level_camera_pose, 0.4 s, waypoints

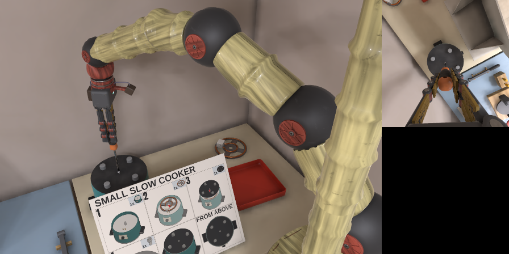R -279 667 886, -4 100 1, -6 0 -100, 31. Base. Camera 976, -2 59 80, 100 4 0
R430667472496600501494500400031 B500500500

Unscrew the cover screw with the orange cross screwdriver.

R430666471498600504416500445022
